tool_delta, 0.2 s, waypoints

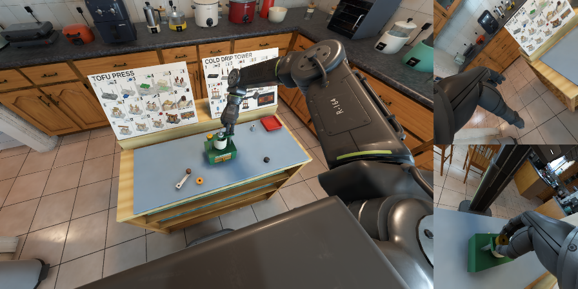R 65 490 431, 0 100 -1, -34 -1 -94, 18, tips 13 22 104, 20 53 105, 5 53 105, -9 36 47, -18 35 42. L -546 278 44, 0 100 0, 29 0 -96, 81, tips 13 10 103, 18 -89 104, 3 -89 105, -11 -90 102, -24 -88 86. Base. Head -17 54. Camera 1464, 0 81 58, 100 0 0

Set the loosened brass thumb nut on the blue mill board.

R509497461500500502485t502516496i499494498m501495498r500499500l501499501 L500499500500500500500 B500500500 E501500
